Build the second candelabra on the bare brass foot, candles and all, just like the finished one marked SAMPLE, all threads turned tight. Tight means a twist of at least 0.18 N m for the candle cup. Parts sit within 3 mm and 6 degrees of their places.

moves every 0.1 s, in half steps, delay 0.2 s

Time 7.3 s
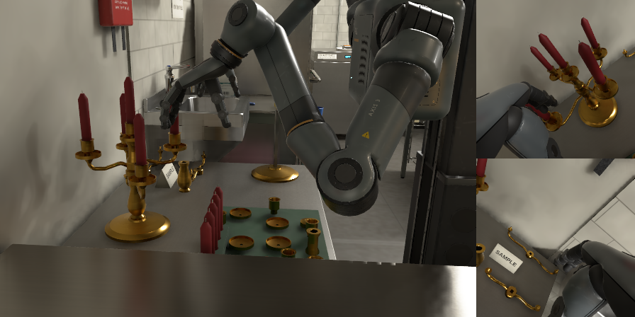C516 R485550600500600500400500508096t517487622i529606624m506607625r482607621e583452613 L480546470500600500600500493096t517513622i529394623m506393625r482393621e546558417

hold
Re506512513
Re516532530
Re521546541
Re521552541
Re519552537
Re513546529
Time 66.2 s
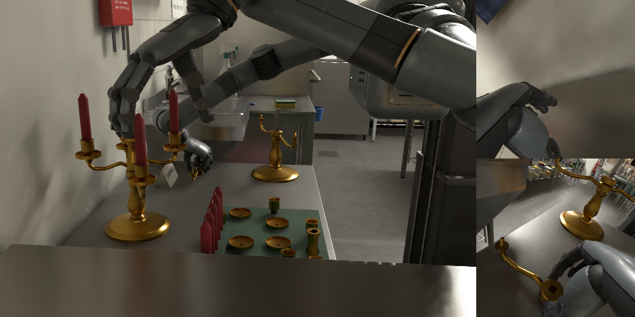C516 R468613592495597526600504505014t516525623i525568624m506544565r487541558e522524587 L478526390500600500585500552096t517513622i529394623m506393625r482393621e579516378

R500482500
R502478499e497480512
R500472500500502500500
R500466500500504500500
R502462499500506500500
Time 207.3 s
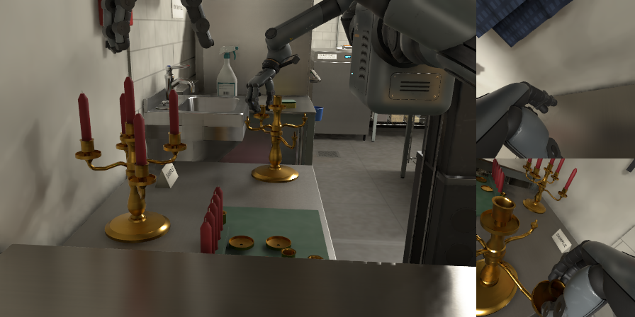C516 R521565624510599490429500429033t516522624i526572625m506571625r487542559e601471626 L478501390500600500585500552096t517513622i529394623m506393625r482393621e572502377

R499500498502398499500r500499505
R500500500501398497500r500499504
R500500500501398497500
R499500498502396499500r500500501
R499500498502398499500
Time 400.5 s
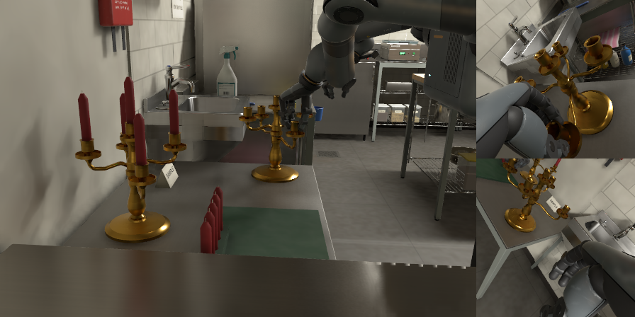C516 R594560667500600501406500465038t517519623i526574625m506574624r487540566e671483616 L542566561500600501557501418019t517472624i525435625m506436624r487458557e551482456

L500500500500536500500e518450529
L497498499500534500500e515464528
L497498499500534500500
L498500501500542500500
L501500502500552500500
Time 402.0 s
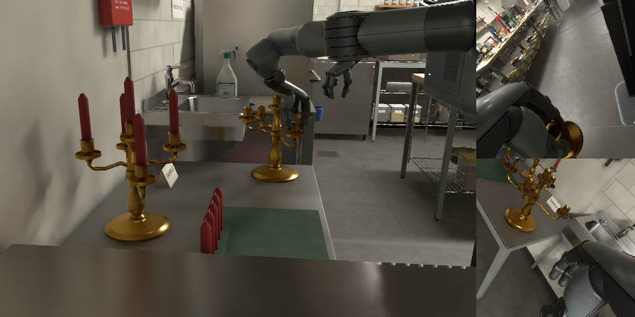C516 R595560667500600501406500465038t517519623i526574625m506574624r487540566e671483616 L542567560502600500407502463020t518472624i525435625m506436624r486457556e558503481

hold
hold
hold
hold
Le501512497
Lt499488497i500506498m500505498
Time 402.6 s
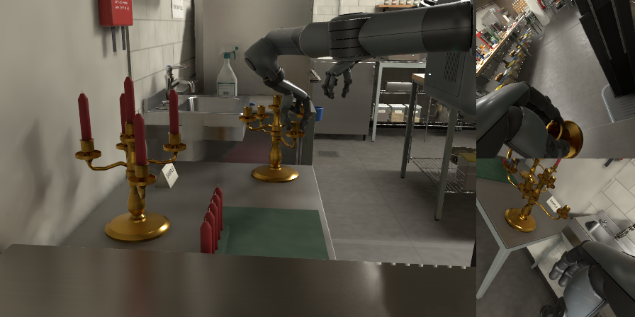C516 R594560667500600501406500465038t517519623i526574625m506574624r487540566e671483616 L542567560502600500404502471020t517472624i525435625m506436625r486457556e559503483

Lt500496499i500502499m500502499
L501498502498496501500t500501500i500499500m500499500
L501498502498476501500t500501500i500499500m500499500
L500500500498452501500t499501500i500498500m500498500
L498500496500428500500t500501500i500498500m500497500
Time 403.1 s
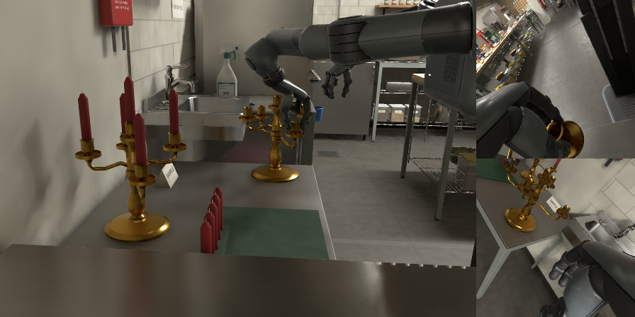C516 R595560667500600501406500465038t517519623i526574625m506574624r487540566e671483616 L542566561502600500405501468023t518474624i525434625m506436625r486457556e559505482

L500500496500414500500t500504499i500495500m500494500r500501502e468492392
L502500495500408500500t500505499i500495500m500494500r500501505
L503500497500408500500t500503500r500501505e483456420
L502500499502418499500r500501506
L503500501503430501500t500499500r500501505e496436471
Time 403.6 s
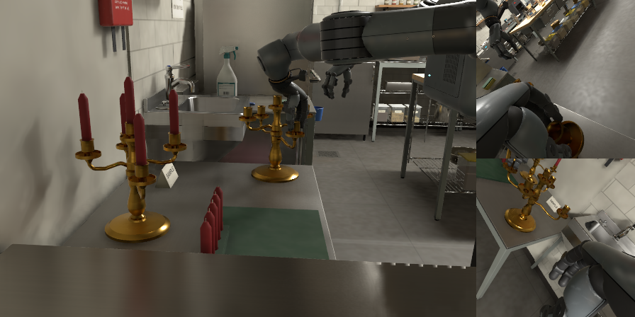C516 R595560667500600501406500465038t517519623i526574625m506574624r487540566e671483616 L541566561501600500458500409035t517480623i526428625m506428625r487459561e550500456

L502500499501438502500r500501504e501426488
L499500498500440500500
L501500497502440499500r500500501
L504502498502440499500
L500500500500436500500
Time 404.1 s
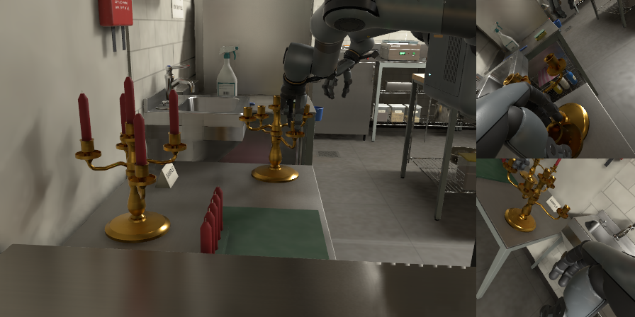C516 R595560667500600501406500465038t517519623i526574625m506574624r487540566e671483616 L542566561501600501517501401034t517479624i526428625m506428625r487460566e550487452

L499498503501420502500
L501500502501404502500e500542533
L501500502501398502500
L502498504500400500500
L501498502500404500500e515522581
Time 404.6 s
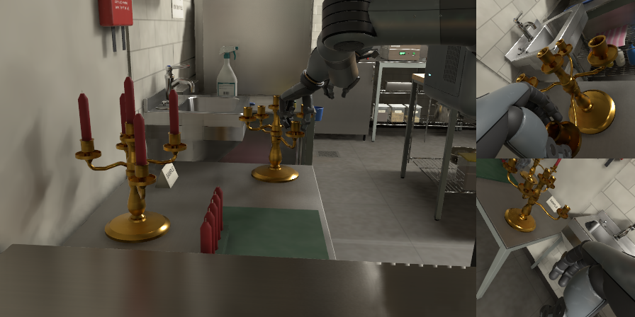C516 R594560667500600501406500465038t517519623i526574625m506574624r487540566e671483616 L542566561501600502576501434034t517479623i526428625m506428625r487460566e550495453

L500500500498412501500
L500500500498428501500
L502502499498448501500
L502502499498472501500
hold
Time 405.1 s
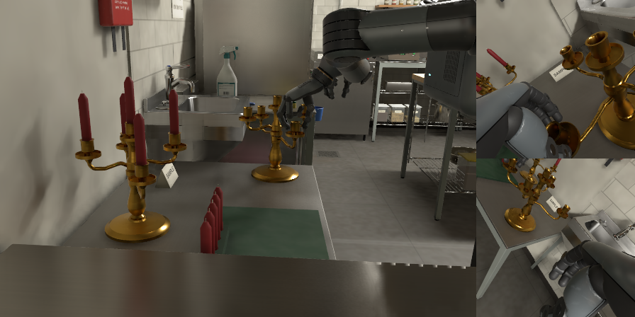C516 R595560668500600501406500465038t517519623i526574625m506574624r487540566e671483616 L542566561499600503599500511034t517479623i526428625m506428625r487460566e555503473

hold
L499500498i500501500m500501500
L497500497t500494500i500505500m500505500
L497500497t500490500
Lt500496500i499505500m500505500
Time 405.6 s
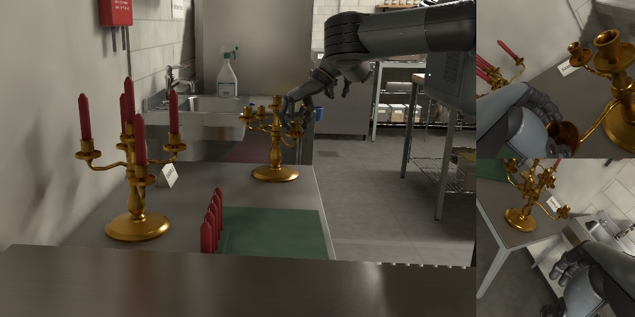C516 R595560667500600501406500465038t517519623i526574625m506574624r487540566e671483616 L542566561499600502599501514031t517477624i526429625m506429625r487460566e555504474

L499500498t500501500i499505500m500505500
Lt500500499i500501500m500501500
L499500498500504500500t500492498i500502499m500502499r500500499
L502500499500524500500t501485497i500504499m500504498r500500497e492486482
L500500500500548500500t501483496i500506498m500506497
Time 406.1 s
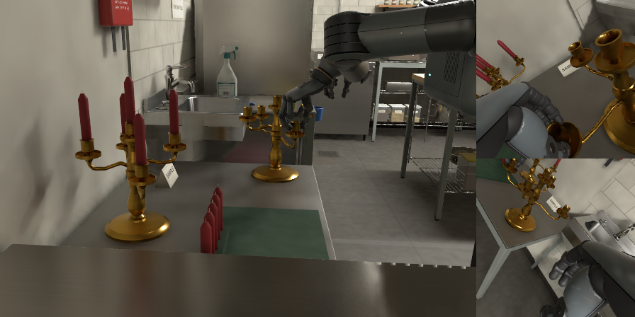C516 R595560667500600501406500465038t517519623i526574625m506574624r487540566e671483616 L542566561499600502599501513023t517474623i525434625m506434625r487460566e555503473

L497500499500570500500i499507498r500500497
L497500497502586499500i499507498m500508497r500500497e480476428
L497500497502596499500r500500497
L497498497500600500500m500507498r500500497
L497500499500602500500e494468443
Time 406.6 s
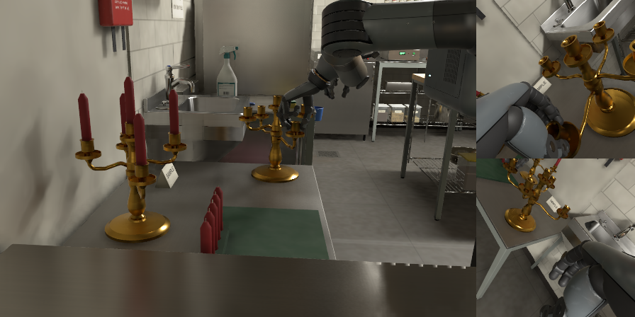C516 R595560667500600501406500465038t517519623i526574625m506574624r487540566e671484615 L542566561500600503586501448020t518472623i525435624m506435624r487460561e551498458

L497500499502600499500t500485496r500499497
L497500499502584499500e502444490
L496500500502566499500e507434515
L496500500500554500500r500499499
L496500502500552500500e502490519
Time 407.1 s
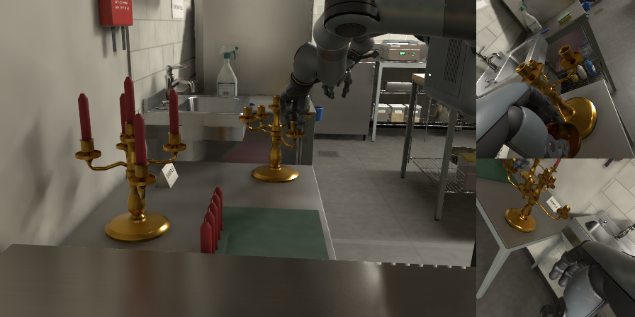C516 R595560667500600501406500465038t517519623i526574625m506574624r487540566e671483616 L542566560502600502521501402020t518472623i525435624m506434624r487459557e551485452

L496500502500556500500e494550501
L496500502502558499500
L496500502501560497500
L497500503499570498500
L497500503500586500500
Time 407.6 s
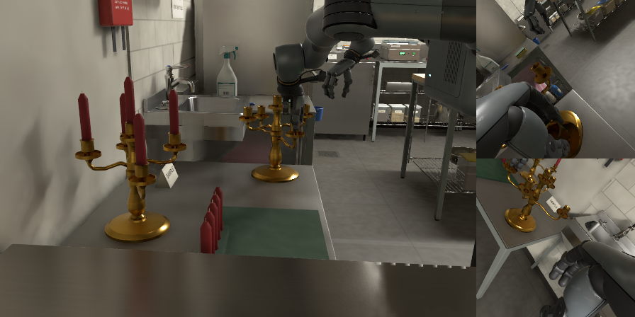C516 R595560667500600501406500465038t517519623i526574625m506574624r487540566e671483616 L542566560502600501470502405020t518472623i525435624m506435624r487458557e550495454

L497500503500592500500e519540590
L497500503499592498500
L500500504499580498500
L500500504500564500500e539496585
L502500504500540500500
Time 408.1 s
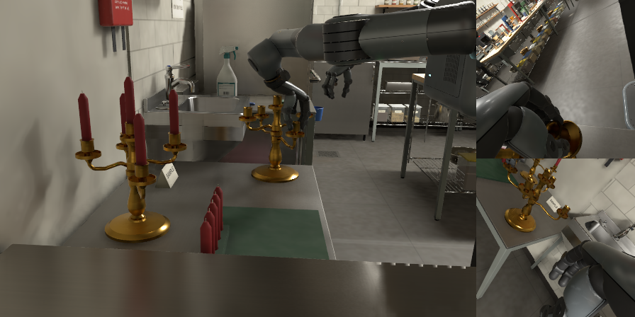C516 R595560667500600501406500465038t517519623i526574625m506574624r487540566e671483616 L541567560502600499414501448020t518471623i525434624m506435624r487458557e554504471

L502500504500516500500t498485495r500499499
hold
L501500502500502500500
hold
Lt499486496
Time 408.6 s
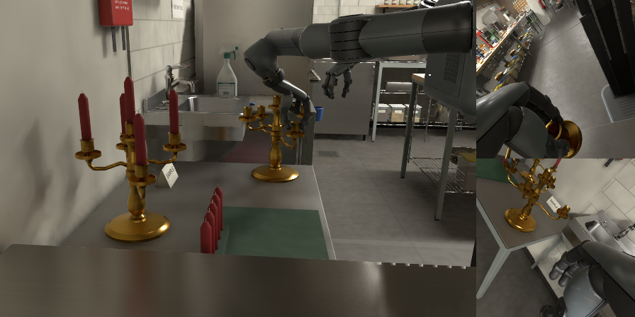C516 R595560667500600501406500465038t517519623i526574625m506574624r487540566e671483616 L541567560502600499404502471020t517471623i525434624m506434625r486457556e560504483

Lt500493499i500503500m500504499
L502498504t501500500i500499500m500500501
L502500504500484500500t500501500m500499500e488494484
L502500504500460500500t500501500i500498500m500498500
L500500500500438500500t499501500i500498500m500497500
L501500497500420500500t499502500i500497500m500496500e465484400
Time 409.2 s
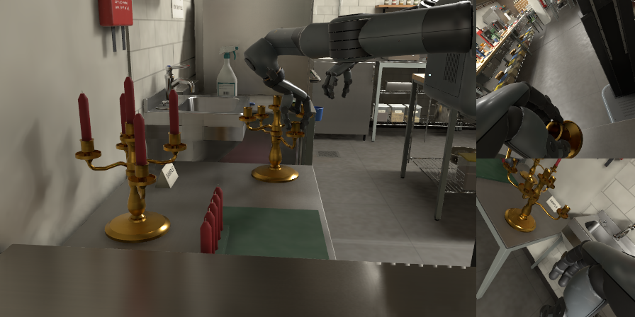C516 R595560668500600501406500465038t517519623i526574625m506574624r487540566e671483616 L541567560502600498407501463024t518474624i525433625m506433625r486457556e557503478

L503498497502406499500t499504500i500496500m500496500r500502504
L503498497502402499500r500501505e479436417
L504500498502414499500r500501505
L502500499502436499500r500501506e502416481
L501502502500450500500r500501505
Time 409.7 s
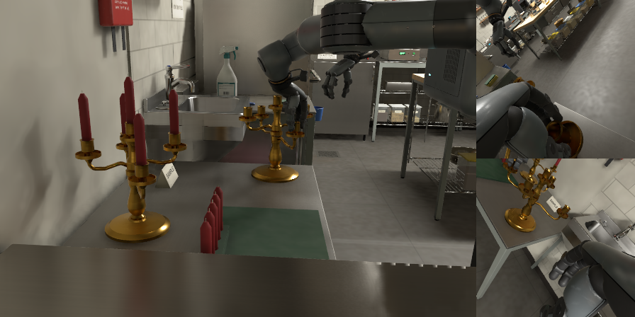C516 R595560667500600501406500465038t517519623i526574625m506574624r487540566e670483616 L541566560502600500462501408033t517478624i526428625m506428625r487458560e550491456

L498500501501454502500r500501504
L499500498501456502500
L499498498501462502500e533422542
L502498499500470500500
L504502498501472497500e486526474
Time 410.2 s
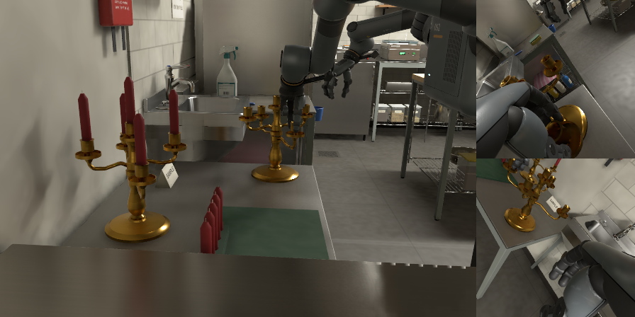C516 R595560667500600501406500465038t517519623i526574625m506574624r487540566e671483616 L541566561501600501506501400034t517478624i526428625m506428625r487460566e557467463

L497500499502470499500
L497500499502472499500
L500498500502472499500
L503498503500468500500
L503500503501444502500
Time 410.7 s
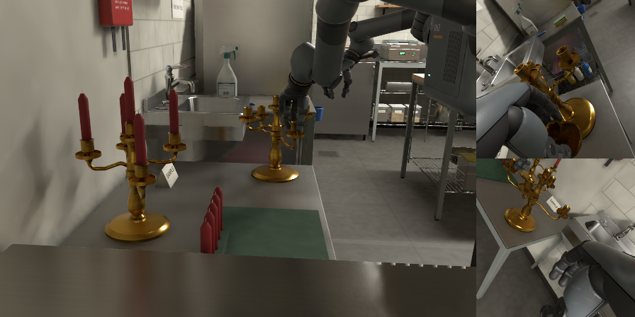C516 R594560667500600501406500465038t517519623i526574625m506574624r487540566e671483616 L542566560502600502532501405034t517478624i526428625m506428625r487460566e553476456

L503500501500416500500
L499500498500402500500
L500500500498400501500
L502500504499402503500e514516573
L503500503499410503500
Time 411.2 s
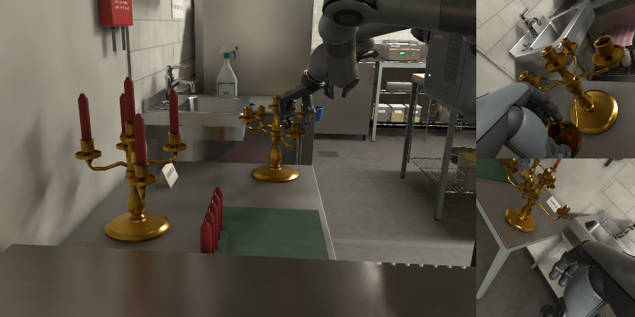C516 R595560667500600501406500465038t517519623i526574625m506574624r487540566e671483616 L542566560501600503579501439034t517478624i526428625m506428625r487460566e551485459

L503500501498426501500
L502500499497444499500
L501500497498470501500
L501502497498490501500
hold
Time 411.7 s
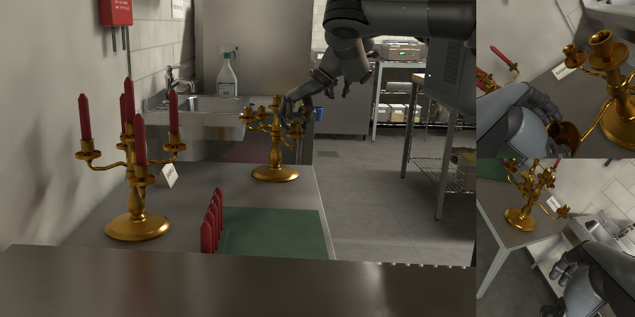C516 R595560668500600501406500465038t517519623i526574625m506574624r487540566e671483615 L542566561499600503599500513034t517478624i526428625m506428625r487460566e555492476

hold
L501498502t500497500i500503500m500503500
L499498503t500495500i499506500m500506500
Lt500495500m500506500
Lt500495500i499506500m500506500
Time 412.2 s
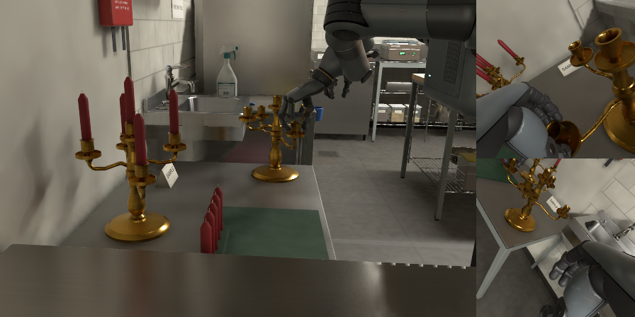C516 R595560667500600501406500465038t517519623i526574625m506574624r487540566e671484615 L542566561499600502599501515031t517477624i526429625m506430625r487460566e556492476

Lt500496500i500505500m500505499
L500500500500504500500t500498500i500502500m500503499
L500500500500524500500t501492498i500504499m500505498r500500499e493484481
L502500499500548500500t501486496i500506498m500507497r500500497
L500500500500570500500
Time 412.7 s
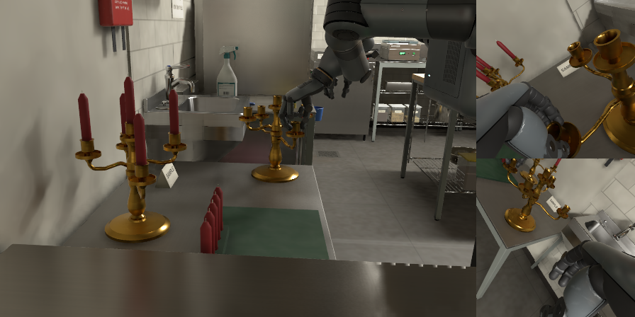C516 R595560667500600501406500465038t517519623i526574625m506574624r487540566e671484616 L542566561499600502600501507021t517473624i525435625m506435625r487460566e555490475

L499500498502586499500r500500497e482480431
L499500498502596499500i500506498r500500497
L499500498500600500500t501486496i500507498m500507497r500500497
L499500498499600498500r500500497e496474449
L499500498501598497500r500500497
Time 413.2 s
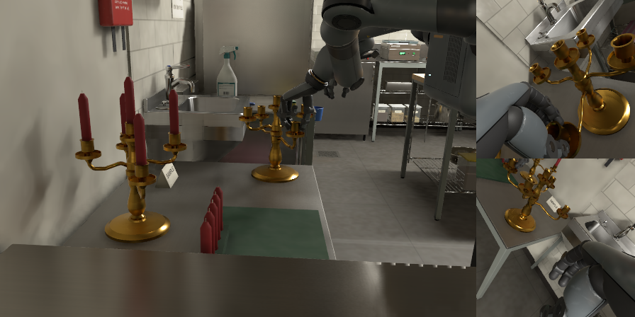C516 R595560667500600501406500465038t517519623i526574625m506574624r487540566e671483616 L542566561500600503580501440020t517472623i525436625m506435625r487460562e552486462

L497500499502576499500e509452500
L497500499502550499500
L498500501500538500500r500499499
L496500500500534500500e517460532
L496500500500534500500e508484518
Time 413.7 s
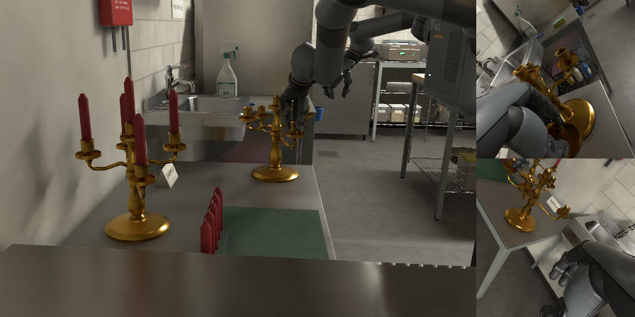C516 R595560667500600501406500465038t517519623i526574625m506574624r487540566e671483616 L542566561502600502519502402020t517472623i525436625m506435624r487460558e554473458

L496500502500538500500r500499499
L499500503499548498500
L498498501499554498500
L498498501499558498500e489584501
L499498503500572500500
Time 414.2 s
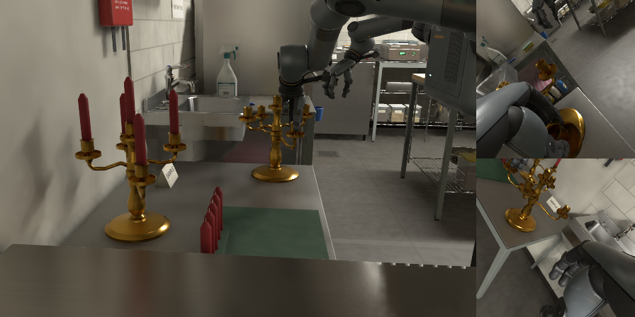C516 R595560667500600501406500465038t517519623i526574625m506574624r487540566e671483616 L542566561502600502485502401020t518473623i525436625m506436624r487458557e552480457

L499498503500590500500
L498498501499596498500e520554587
L499500503499592498500
L499498503499578498500t499485496m500506498r500499500
L499498503497558499500
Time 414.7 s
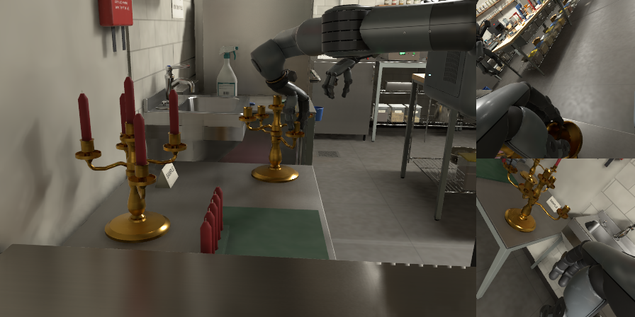C516 R595560667500600501406500465038t517519623i526574625m506574624r487540566e671483616 L541567560502600500421502439020t518472623i525435625m506436624r487458557e552500466

L501498502498534501500
hold
hold
hold
Lt498486496
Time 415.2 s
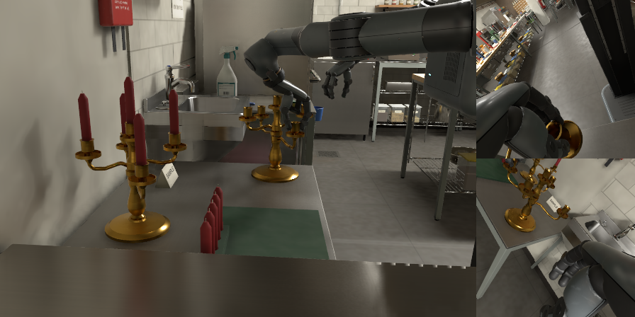C516 R594560667500600501406500465038t517519623i526574625m506574624r487540566e671483616 L542567560502600499404502471019t518472623i525435625m506436625r486457557e559503483

hold
Le501516502
Lt499492498i500505499m500504499
Lt500499500i500501500m500501500
L502498504500490500500t500501500i500499500m500499500
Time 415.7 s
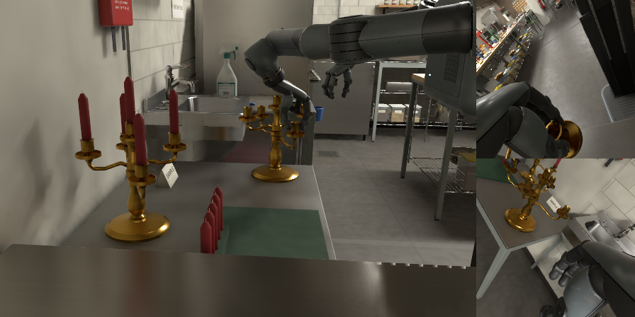C516 R595560667500600501406500465038t517519623i526574625m506574624r487540566e671483616 L542567560502600499404502471020t517472623i525435625m506435625r486457557e559505483

L501498502500468500500t500501500i500499500m500499500
L500500500497446499500t500501500i500498500m500497500
L501500497499424498500t500501500i500498500m500497500e465496406
L503500497500412500500t500505500i501494500m500494500r500501503
L502500495500406500500i500495500r500501505
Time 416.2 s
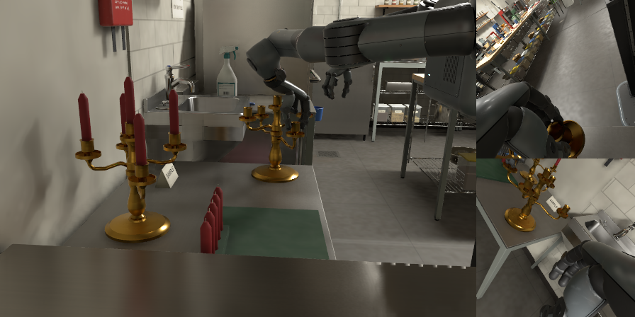C516 R595560668500600501406500465038t517519623i526574625m506574624r487540566e671483616 L541567561502600499422501437026t517476624i525432625m506433625r486457557e554505469

L504500498502410499500t499503500r500501505
L504500500502422499500t499500500r500501505e491442447
L503500501502434499500r500501505
L500500500500440500500r500501504e502432490
L502500499500440500500
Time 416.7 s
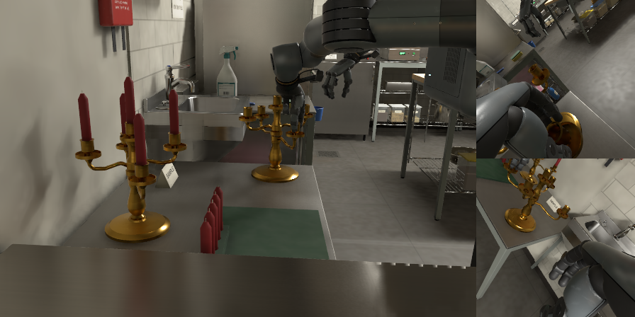C516 R595560667500600501406500465038t517519623i526574625m506574624r487540566e671483616 L542566561502600501482501402035t517479624i526427625m506428625r487459563e550497453

L502500499500440500500
L502500499502440499500
L499500498503430501500
L498498501501414502500
L501498502501402502500
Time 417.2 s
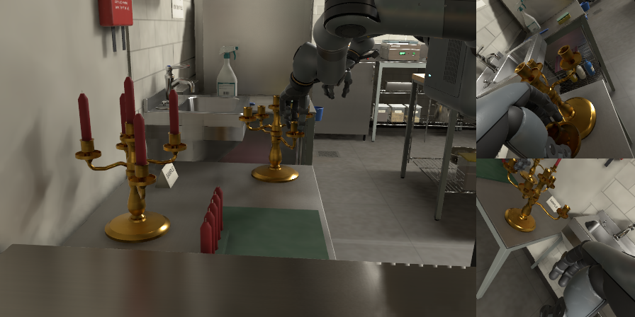C516 R595560667500600501406500465038t517519623i526574625m506574624r487540566e671483616 L542566560502600502544501410034t517479624i526427625m506428625r487460566e550492450

L502500504501398502500e507534558
L502500504500400500500
L501500502498406501500e517520580
L500500500498418501500
L500498500498434501500
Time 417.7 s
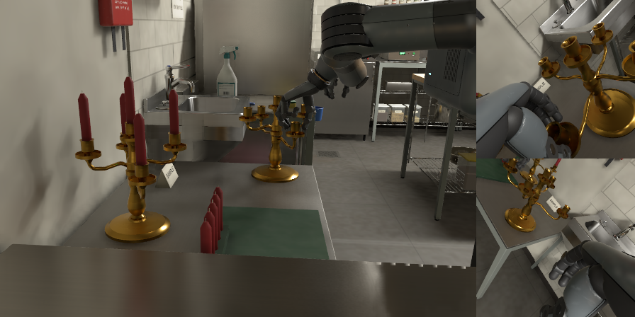C516 R595560667500600501406500465038t517519623i526574625m506574624r487540566e670483616 L542566561500600504596501472034t517479624i526427625m506428625r487460566e551500461

L502500499498456501500
L502500499498480501500
hold
hold
L499502498t500494500i499507500m500506500
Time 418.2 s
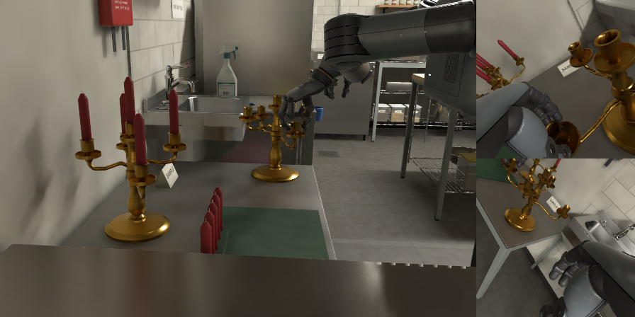C516 R595560667500600501406500465038t517519623i526574625m506574624r487540566e671483616 L542566561499600503599501515034t517479624i526427625m506428625r487460566e555505474

L497502497
Lt500494500i499507500m500506500
Lt500495500i500505500m500505500
Lt501496499i500503499m500502499
L500500500500504500500t501491498i500505498m500504498r500500498
L502500499500524500500t501486496i499507497m500506497r500500497e492488482
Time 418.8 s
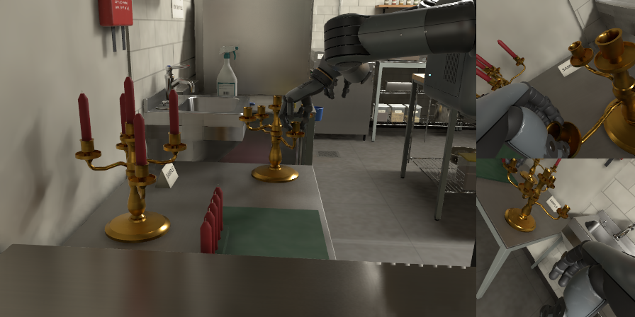C516 R595560667500600501406500465038t517519623i526574625m506574624r487540566e671483616 L542566561499600502599501515022t517474624i525435625m506435625r487460566e555505473

L502500499500548500500t501486496
L499500498502572499500t501485496i499509498m500507498r500500497
L499498498502586499500m500508497r500500497e480474423
L499498498500596500500t501484496i499509498r500500497
L499500498499602498500r500500497e489472433
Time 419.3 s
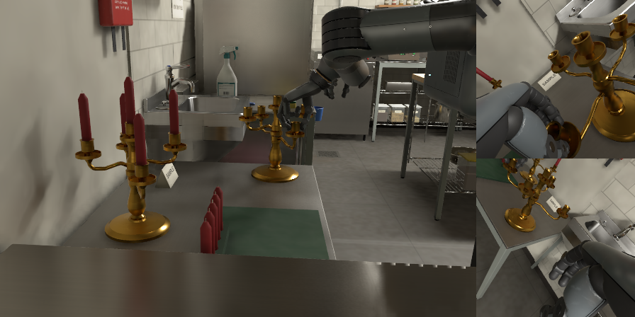C516 R595560667500600501406500465038t517519623i526574625m506574624r487540566e671483616 L542566561500600503594501466020t517473624i525436625m506435625r487460562e551500462

L499500498501602497500
Re500500500 L499500498501598497500r500499497e498456466
L499500498502582499500e502442495
L500500500502562499500e506436517
L497500499500554500500r500499499
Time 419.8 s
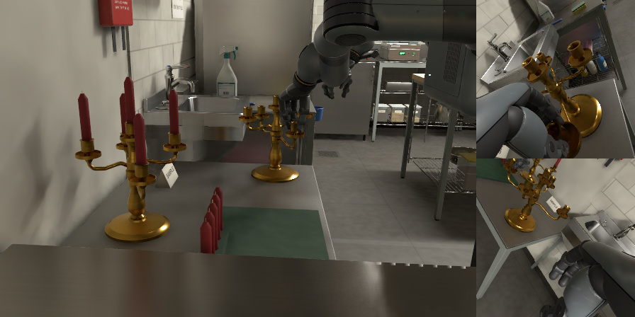C516 R595560667500600501406500465038t517519623i526574625m506574624r487540566e671483616 L542566561502600502532501405020t516472624i525436625m506435624r487459558e550489451

L498500501500554500500e503488516
L498500501500556500500e496544500
L498500501499556498500
L498500501499558498500
L498498501499570498500
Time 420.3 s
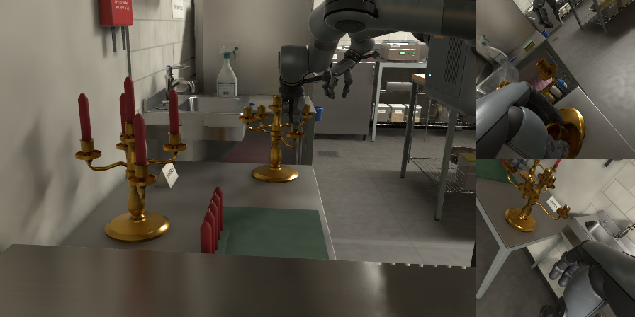C516 R595560667500600501406500465038t517519623i526574625m506574624r487540566e671483616 L542566561502600501481502402020t516473624i525436625m506436624r487458557e550491454

L496498502499590498500
L496500502499596498500
L499500503499592498500e532518608
L499498503499578498500
L499500503499562498500
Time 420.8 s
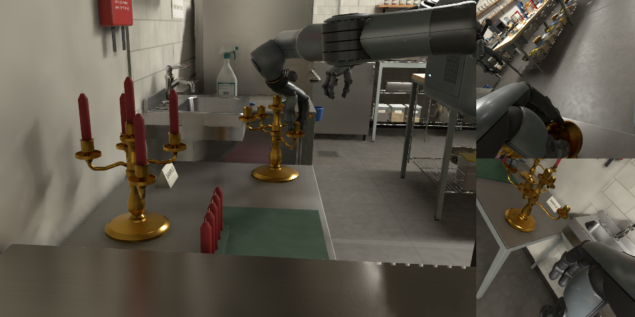C516 R595560667500600501406500465038t517519623i526574625m506574624r487540566e671483615 L541567560502600500423502437020t517472624i525436625m506436624r487458557e553504466

L501500502500538500500e527492558
hold
hold
hold
Lt500486496m500506498r500499500
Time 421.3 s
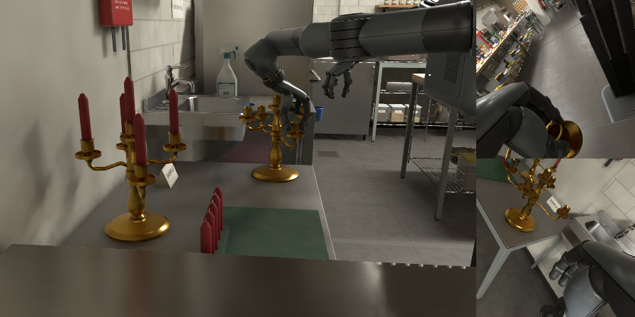C516 R595560667500600501406500465038t517519623i526574625m506574624r487540566e671483616 L542567560502600499404502471020t517472624i525435625m506436624r487458557e560503483

L501498502497496499500t500493498i500504499m500503499
L501498502497476499500t500501500i500499500m500499500r500501500
L501500502500452500500r500501500
L500500500500428500500t500501500i500498500m500498500e461490410
L501500497500412500500t500501500i500498500m500497500
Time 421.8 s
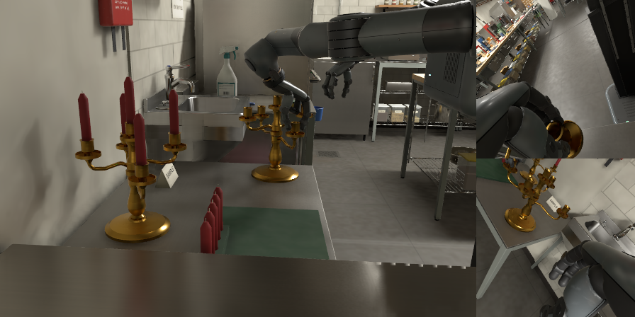C516 R595560668500600501406500465038t517519623i526574625m506574624r487540566e671483616 L541567561502600499411501454023t517475624i525434625m506435624r487458557e556503477

L503500497500404500500t500503500i500496500m500496500e473456402
L505498497502404499500t500506499i501494499m500494500r500501504e485428423
L504498498502422499500t500504499i500496499r500501505e497414460
L502500499502442499500t500501500r500501505
L500502500500452500500r500501506
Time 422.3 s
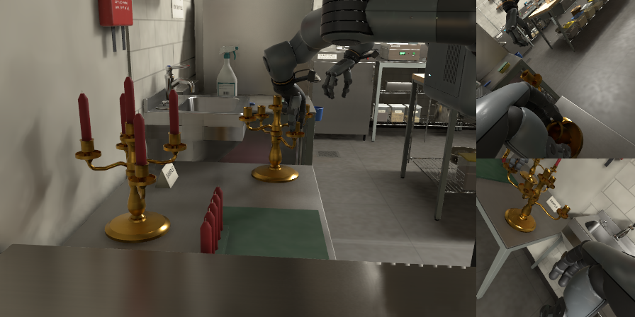C516 R595560667500600501406500465038t517519623i526574625m506574624r487540566e671483616 L542566561502600501472501404034t517480623i526428624m506429624r487459560e551488456

L498500501500456500500
L497500499501458502500
L501500497500464500500e527436534
L504498498501470497500r500500501
L502500499502472499500
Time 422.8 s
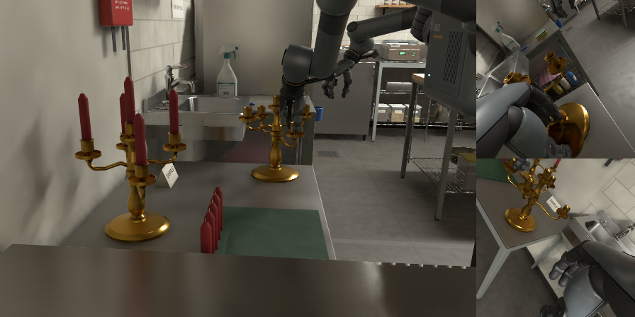C516 R595560667500600501406500465038t517519623i526574625m506574624r487540566e671483616 L542566561502600501512501401034t517479624i526428624m506428624r487460566e557467464

L497500499503470501500
L497500499502470499500
L499498503500472500500
L502498504500456500500
L503500501500426500500
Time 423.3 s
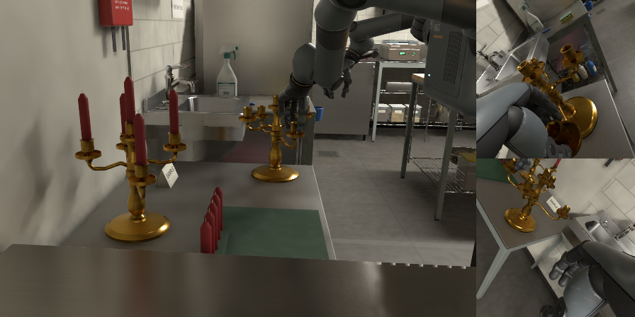C516 R594560667500600501406500465038t517519623i526574625m506574624r487540566e671483616 L542566560502600503536502407034t517479624i526428624m506428624r487460567e552477456

L500500500500404500500
L500500500501400502500e505524555
L503500501499402503500
L503500501498406501500
L503500501498418501500e518520569
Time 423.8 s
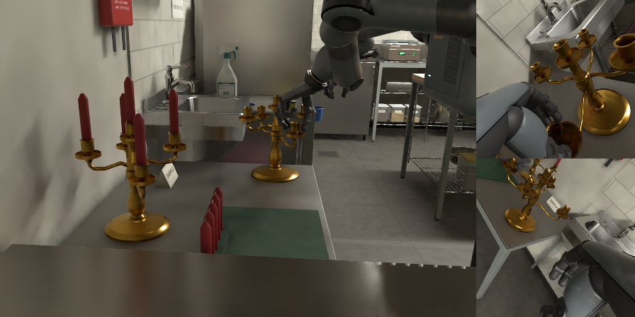C516 R594560667500600501406500465038t517519623i526574625m506574624r487540566e671484615 L542566561500600504594501465034t517479624i526428624m506428624r487460567e552488465

L502500499498436501500
L502500499498460501500
L500502500497482499500
L500500500
hold
